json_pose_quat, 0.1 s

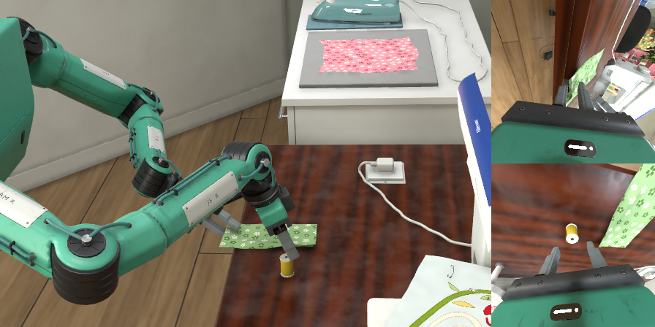R 703 -67 70, 31 12 -94, -34 94 0, 55. L 565 80 9, 84 -24 -49, 51 1 86, 20. Camera 849 -1394 949, -14 88 -46, 99 13 -7
{"right": {"position": [0.703, -0.067, 0.070], "rotation": [0.168, -0.170, 0.971, 0.031], "gripper": 0.055}, "left": {"position": [0.565, 0.080, 0.009], "rotation": [0.426, 0.648, 0.569, 0.272], "gripper": 0.020}}

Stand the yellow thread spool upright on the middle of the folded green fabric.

{"left": {"position": [0.565, 0.079, 0.009], "gripper": 0.000}}
